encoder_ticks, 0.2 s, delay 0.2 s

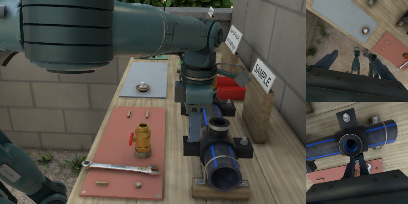R joints 100 54 -109 96 -85 78 -119, 484 -290 89, 1 0 -100, -35 -94 -1, 14. L joints 109 49 -87 108 -73 103 -119, 415 205 263, 0 0 -100, 0 -100 0, 110. Torso joints 409. Base. Camera 237 -776 413, 27 86 -42, 95 -30 1
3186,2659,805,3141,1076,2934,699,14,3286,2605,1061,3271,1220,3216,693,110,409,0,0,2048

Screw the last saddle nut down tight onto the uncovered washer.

3177,2657,803,3137,1071,2924,698,0,3286,2604,1061,3270,1220,3216,692,110,409,0,0,2048
